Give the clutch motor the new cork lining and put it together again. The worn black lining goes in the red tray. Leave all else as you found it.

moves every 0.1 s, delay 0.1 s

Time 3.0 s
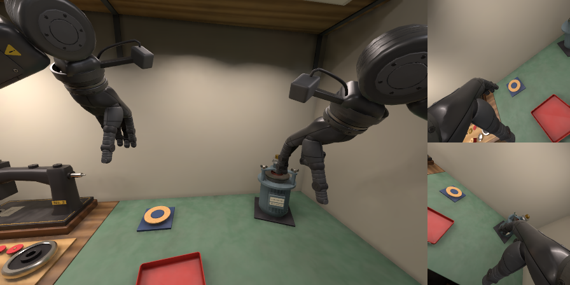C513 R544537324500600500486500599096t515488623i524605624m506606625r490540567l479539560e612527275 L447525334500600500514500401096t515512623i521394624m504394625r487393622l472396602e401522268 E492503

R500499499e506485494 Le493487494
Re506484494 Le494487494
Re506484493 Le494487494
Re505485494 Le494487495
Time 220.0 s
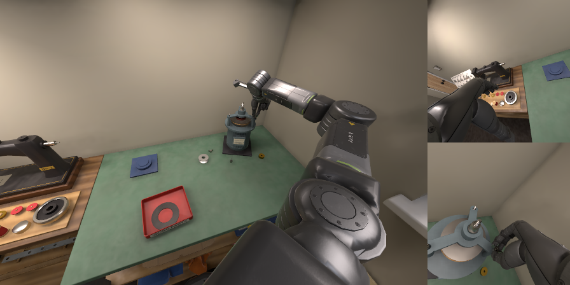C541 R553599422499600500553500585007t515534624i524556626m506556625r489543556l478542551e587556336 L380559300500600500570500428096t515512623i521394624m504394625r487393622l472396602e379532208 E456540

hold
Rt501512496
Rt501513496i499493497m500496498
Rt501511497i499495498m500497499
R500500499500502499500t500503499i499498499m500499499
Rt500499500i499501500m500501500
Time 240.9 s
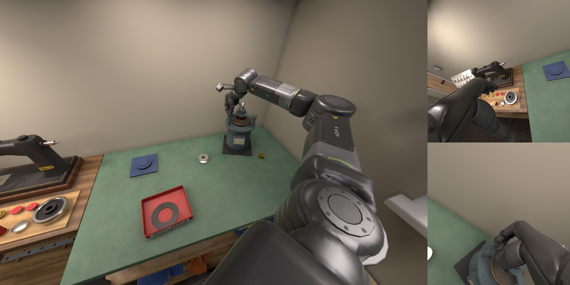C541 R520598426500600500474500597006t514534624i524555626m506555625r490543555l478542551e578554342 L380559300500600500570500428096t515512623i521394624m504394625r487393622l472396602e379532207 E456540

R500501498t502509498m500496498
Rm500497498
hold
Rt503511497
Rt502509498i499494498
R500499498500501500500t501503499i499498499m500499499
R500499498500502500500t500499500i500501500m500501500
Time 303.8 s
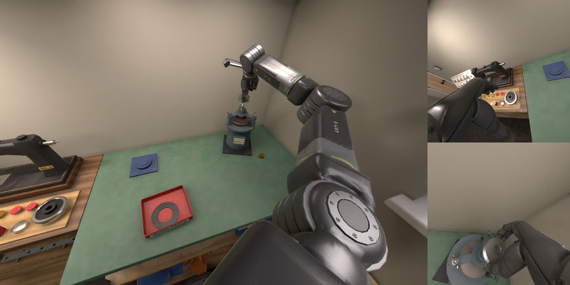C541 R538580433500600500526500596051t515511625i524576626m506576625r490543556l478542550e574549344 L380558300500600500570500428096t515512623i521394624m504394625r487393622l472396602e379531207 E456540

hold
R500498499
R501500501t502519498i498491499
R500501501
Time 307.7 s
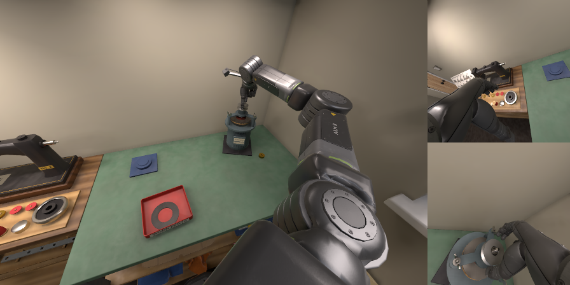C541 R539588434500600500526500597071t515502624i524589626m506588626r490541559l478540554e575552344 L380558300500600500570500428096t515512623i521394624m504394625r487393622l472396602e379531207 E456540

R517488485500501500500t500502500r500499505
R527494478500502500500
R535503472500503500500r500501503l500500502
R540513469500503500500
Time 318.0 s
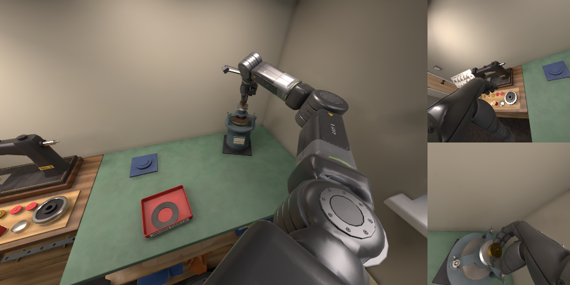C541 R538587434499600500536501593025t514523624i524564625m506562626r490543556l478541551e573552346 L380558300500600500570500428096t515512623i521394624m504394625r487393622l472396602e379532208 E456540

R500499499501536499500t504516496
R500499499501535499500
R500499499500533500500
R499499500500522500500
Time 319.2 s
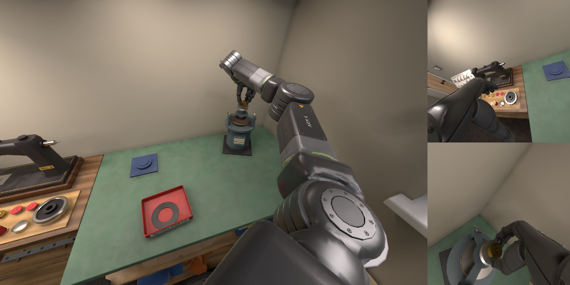C541 R539587434500600500587500550025t514523624i524563625m506562626r490543556l478541551e554550352 L380559300500600500570500428096t515512623i521394624m504394625r487393622l472396602e379532208 E456540

Rt504510498i499495499m500497499
Rt501502500i500499500m500499500
Rt500499500i500501500m500501500
Rt500499500i500502500m500502500
R499499499t500499500i500502500m500503500
Rt501498500i500503500m500503500
Rt501493500i500509500m500511500r500498502l500499501
Rt501489500i500514500m500517499r500499504l501497503
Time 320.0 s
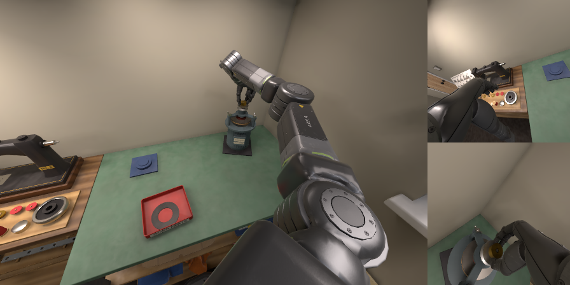C541 R539587434500600500587500550031t513520624i524566625m506566626r490543556l478541551e555550352 L380559300500600500570500428096t515512623i521394624m504394625r487393622l472396602e379532208 E456540

Rt501487500i500516500m500517499r500498507l500498505
Rt501493500
Rt501498500l500500502
Rr500500502l501500502
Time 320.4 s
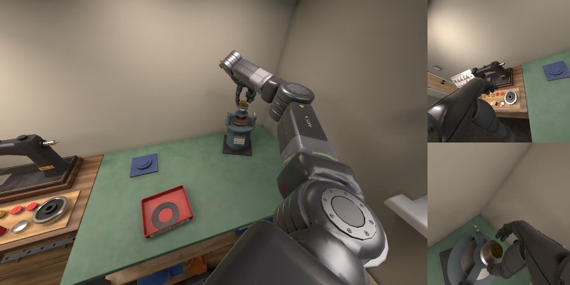C541 R539587434500600500587500550061t515508624i524583625m506584625r490541563l478539556e555550352 L380559300500600500570500428096t515512623i521394624m504394625r487393622l472396602e379532207 E456540

R498498497t500501500r500500502
R494498495
R490498492r500500502l500500502
R487498490
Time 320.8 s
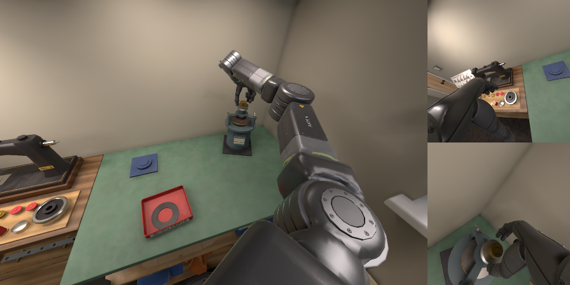C541 R538587433500600500587500550061t515509624i524584625m506585625r490541564l479539558e555550351 L380559300500600500570500428096t515512623i521394624m504394625r487393622l472396602e379532207 E456540

R489498488
R497498485500498500500l500500501
R503499482500496500500m501499500
R502499479500495500500i499496500
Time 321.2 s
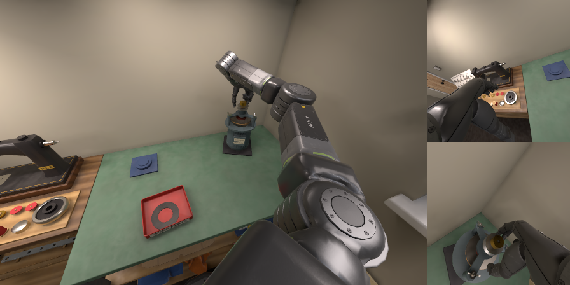C541 R534587429500600500586500551063t515509624i525588625m506585625r490541566l479539559e557550351 L380559300500600500570500428096t515512623i521394624m504394625r487393622l472396602e380532207 E456540

R498498479500495500500i498493500
R492498482500495500500i499492500
R488498488500495500500i499491500
R485499497499495500500i500493500
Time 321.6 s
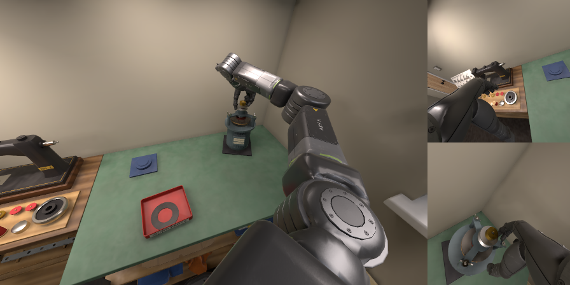C541 R534587422500600501583499556062t515509624i523587625m507584625r490541566l479539560e564551349 L380558300500600500570500428096t515512623i521394624m504394625r487393622l472396602e379532207 E456540

R486499504499495501500i501496500
R487499510500495501500
R488500514500495500500i502502500
R490500515500495500500i503506501
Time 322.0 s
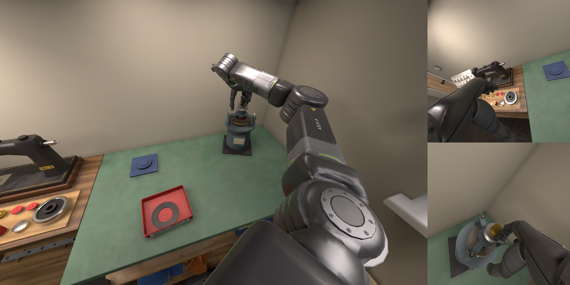C541 R530587423500600500580500561057t515509624i521576625m507584625r490541566l479539560e562551350 L380559300500600500570500428096t515512623i521394624m504394625r487393622l472396602e379532208 E456540

R492501517501494500500i503508501m501504501
R496502519500494500500i503507500m502508501
R502503519500494500500i500503500m502511502
R509503516500495500500m502514502
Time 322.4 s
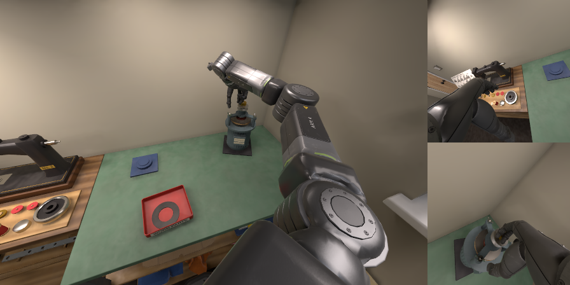C541 R526586429500600500576500565055t515509624i525583626m505575624r490541566l479539560e557550352 L380559301500600500570500428096t515512623i521394624m504394625r487393622l472396602e380532209 E456540

R515503509500495500500m502516502
R519502501500496501500m501515502
R519500494500496501500m500509501
R518499488500496500500m499502500
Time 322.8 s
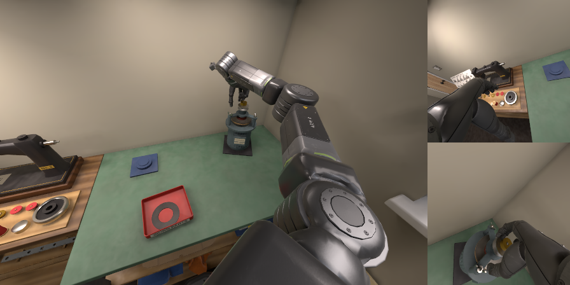C541 R530587432500600500571500570063t515509624i524585626m508590626r490541566l479539560e559550350 L381559300500600500570500428096t515512623i521394624m504394625r487393622l472396602e380532207 E456540

R514498485500495500500m498494500
R512498485500495500500m499492499
R511499484500496500500i499497500
R509499481500496500500i498494500
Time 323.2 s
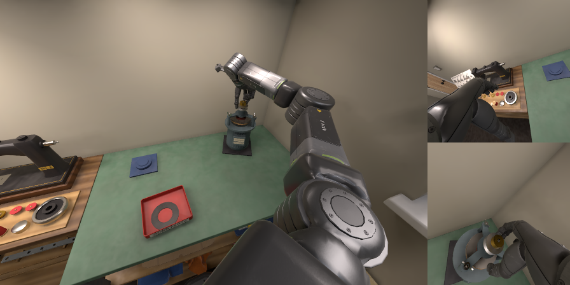C541 R535587428500600500566500575065t515509624i526589625m507588626r490541566l479539560e568551347 L380559300500600500570500428096t515512623i521394624m504394625r487393622l472396602e379532207 E456540

R505498480500496500500i497492500
R498498481499495500500i498490500
R491498486499495500500i499490500
R487499493500495500500i500494500
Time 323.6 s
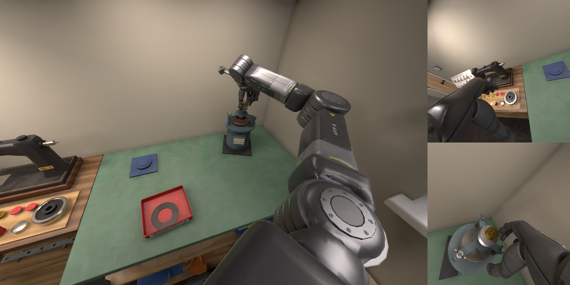C541 R538587422500600500562500578061t515509624i523585625m507585625r490541566l479539560e575552344 L380559300500600500570500428096t515512623i521394624m504394625r487393622l472396602e379532207 E456540

R485499500500495500500
R485499506500495500500i501498500
R484499509500495501500i502501500
R486499511500495500500i503505500
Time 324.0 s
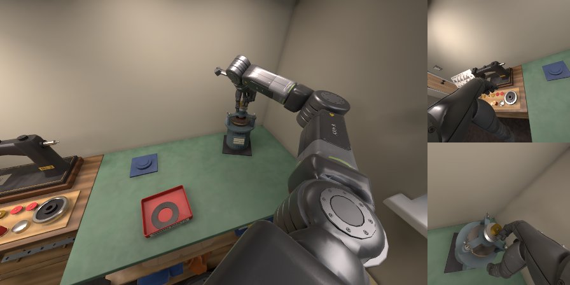C541 R533587421500600500557500582057t515509624i521577625m507585625r490541566l479539560e574552345 L380559300500600500570500428096t515512623i521394624m504394625r487393622l472396602e379532208 E456540

R486500513500495500500i503508500
R488501517500494500500i503509500m502506501
R493503519500494501500i501506500m502510502
R501504518500494501500i500502500m503514503
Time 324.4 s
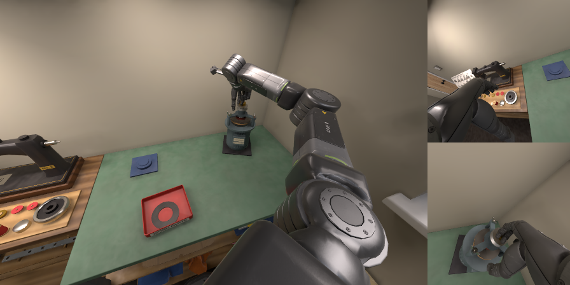C541 R528586425501600500553499585055t515509624i524583625m505575623r490541566l479539560e569552348 L380558301500600500570500428096t515512623i521394624m504394625r487393622l472396602e379532209 E456540

R510504514500495500500i499500500m502516503
R518502507499496500500m501516502
R520500500500496500500
R520498493500496501500m499502500
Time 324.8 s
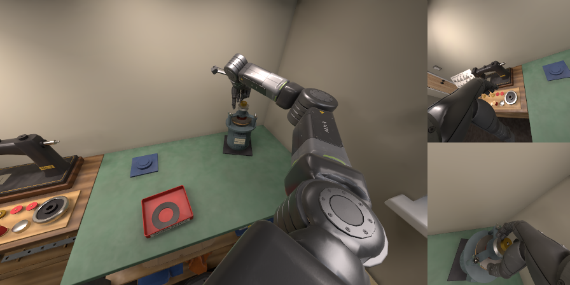C541 R530588430500600500546500589063t515509624i524585625m508589626r490541566l479539560e570552347 L380559300500600500570500428096t515512623i521394624m504394625r487393622l472396602e380532207 E456540

R517497490501495500500m499496500
R516497489500495500500m499493500
R515499488500496500500m499493499
R514499485500496500500i498494501
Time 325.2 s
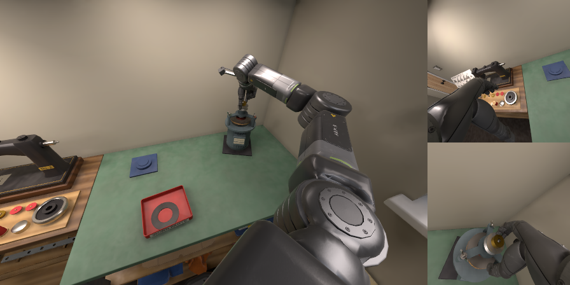C541 R537587427500600500540500592065t515509624i526589625m507589626r490541566l479539560e576553343 L380559300500600500570500428096t515512623i521394624m504394625r487393622l472396602e379532207 E456540

R510498482500496500500i497491501
R504498481500496500500i497489501
R496498484500495500500i498488500
R489499490500495500500i500492500
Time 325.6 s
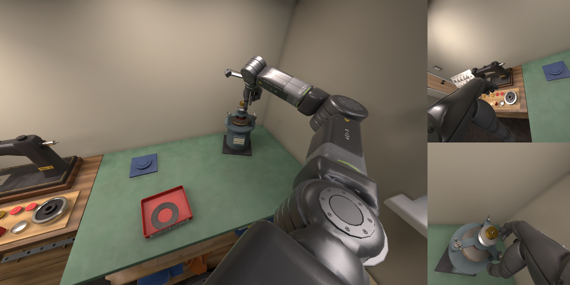C541 R541588421500600501535499594060t515509624i522584626m506584625r490541566l479539560e584554338 L380558300500600500570500428096t515512623i521394624m504394625r487393622l472396602e379532207 E456540

R486499496499495500500i501499500
R484500501499495500500i502503500
R484500504500496500500i502505500
R483500506500495500500i503508500
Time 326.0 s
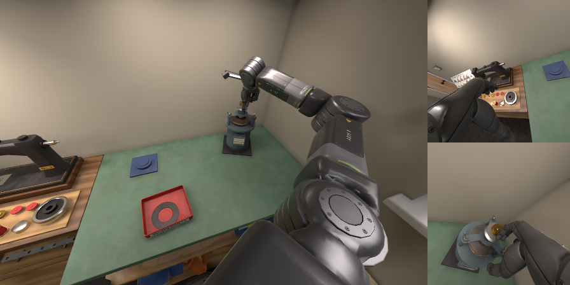C541 R537587420500600500529500596057t515509624i522577625m506584625r490541566l479539560e583554339 L380559300500600500570500428096t515512623i521394624m504394625r487393622l472396602e379532208 E456540

R483500509500495500500i503510500
R483501513500494500500i503510500m502505501
R487502517500494500500i502508500m502510502
R495503518499495500500i500501500m503514503
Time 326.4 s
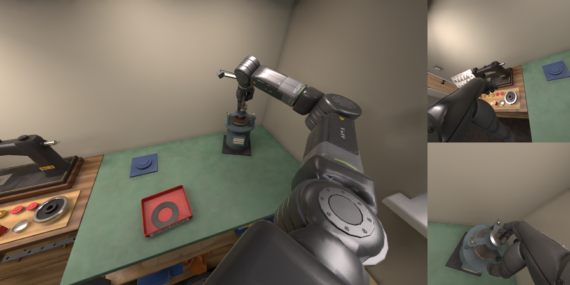C541 R531587423500600501524499597055t515509624i525585625m505574623r490541566l479539560e579553343 L380558301500600500570500428096t515512623i521394624m504394625r487393622l472396602e379532209 E456540

R505504516499495500500i499498500m503517503
R514503511499496500500i498497500m502517503
R519501505500496500500m500511501
R520498499500496500500m499501500
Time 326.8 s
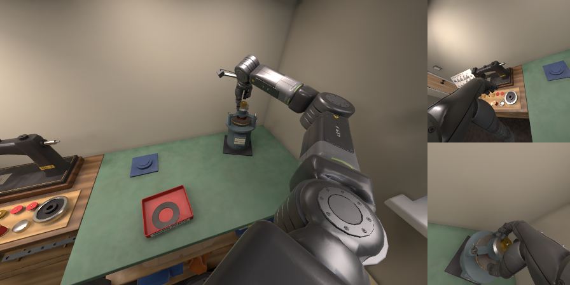C541 R532588428500600500517500599063t515509624i524585625m508589626r490541566l479539560e578553343 L380559300500600500570500428096t515512623i521394624m504394625r487393622l472396602e380532208 E456540

R519498495500495500500m498496499
R517498494500495500500m498493499
R514498498500497500500i499497500m499494499
R503498507i498494501m500496500
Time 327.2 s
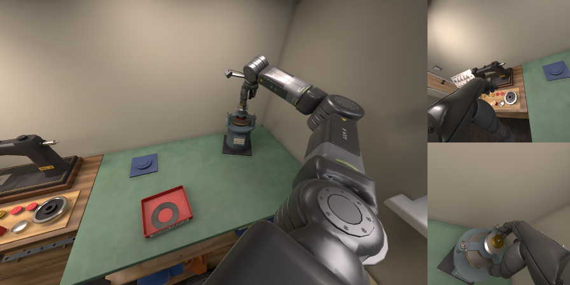C541 R538588427500600500510500599065t515509624i525589625m507589625r490541566l479539560e582554340 L380559300500600500570500428096t515512623i521394624m504394625r487393622l472396602e379532207 E456540

R495499514500500500500i498492500m500498500
R493499514i499493500
R497499509i500499500
R500498504i500502500
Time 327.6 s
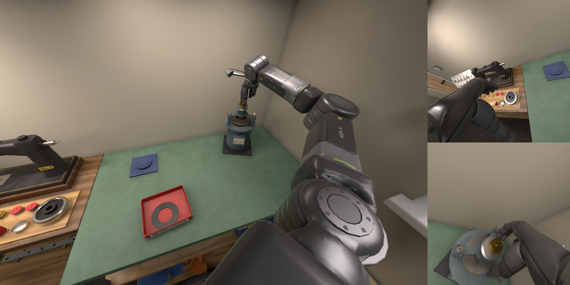C541 R538588432500600499509501600060t515509624i523582625m506585625r490541566l479539560e578554342 L380559300500600500570500428096t515512623i521394624m504394625r487393622l472396602e379532208 E456540

R501498500
hold
hold
hold
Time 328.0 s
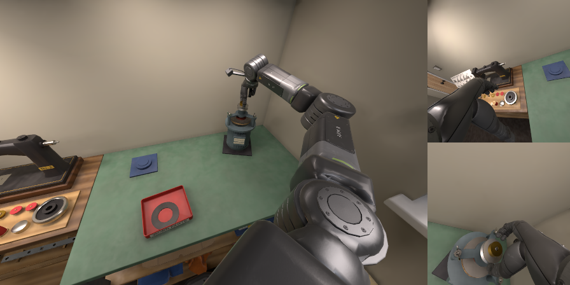C541 R538588433500600500509500600061t515509624i523584625m506585625r490541566l479539560e578554343 L380559300500600500570500428096t515512623i521394624m504394625r487393622l472396602e379532208 E456540

hold
R499499499
hold
R499499499
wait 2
